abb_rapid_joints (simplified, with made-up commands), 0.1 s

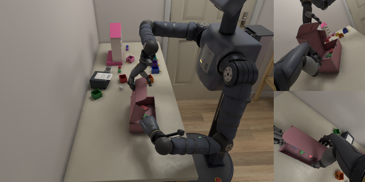R joints 92 18 -86 108 72 -93 96, 455 22 209, -27 8 -96, 96 -9 -28, 78, tips 15 0 125, 21 94 125, 4 94 125, -12 94 122, -28 95 107. L joints 4 17 13 102 92 -90 -62, 432 177 78, 7 -63 -77, -31 72 -62, 0, tips 21 -44 80, 17 -51 125, 6 -44 74, -10 -40 67, -22 -38 60. Torso joints 710. Base. Camera 541 875 849, -6 -79 -62, -100 8 -2
T_ROB_R: MoveAbsJ [92.1,17.9,-86.5,107.6,72.4,-92.6,95.8], v10, fine, tool0;
T_ROB_R: g_MoveTo 78.5;
T_ROB_R: Set_thumb [14.8,0.5,124.5];
T_ROB_R: Set_index [20.8,93.8,125.4];
T_ROB_R: Set_middle [3.6,94.1,125.2];
T_ROB_R: Set_ring [-12.2,94.0,121.5];
T_ROB_R: Set_little [-27.9,94.7,107.2];
T_ROB_L: MoveAbsJ [3.7,17.0,13.3,102.0,91.5,-90.1,-61.6], v10, fine, tool0;
T_ROB_L: g_MoveTo 0.0;
T_ROB_L: Set_thumb [20.9,-44.0,80.2];
T_ROB_L: Set_index [16.6,-51.1,125.5];
T_ROB_L: Set_middle [6.3,-43.7,74.3];
T_ROB_L: Set_ring [-9.7,-40.1,66.5];
T_ROB_L: Set_little [-22.3,-38.3,59.8];
Set_torso [709.6];
Set_base [0.0,0.0,0.0];

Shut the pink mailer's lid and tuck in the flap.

T_ROB_R: MoveAbsJ [90.9,17.3,-86.1,108.5,74.5,-93.5,97.3], v150, fine, tool0;
T_ROB_R: g_MoveTo 77.3;
T_ROB_R: Set_thumb [14.8,0.4,124.5];
T_ROB_R: Set_index [20.8,93.0,125.7];
T_ROB_R: Set_middle [3.7,92.3,125.5];
T_ROB_R: Set_ring [-12.2,93.6,121.6];
T_ROB_R: Set_little [-27.7,95.3,106.6];
T_ROB_L: MoveAbsJ [3.6,16.8,12.2,100.0,89.3,-89.8,-62.6], v150, fine, tool0;
T_ROB_L: Set_thumb [21.5,-43.8,80.3];
T_ROB_L: Set_index [22.1,-27.4,114.1];
T_ROB_L: Set_middle [6.3,-43.4,74.2];
T_ROB_L: Set_ring [-9.9,-40.5,67.0];
T_ROB_L: Set_little [-22.5,-38.5,59.7];
Set_torso [708.1];
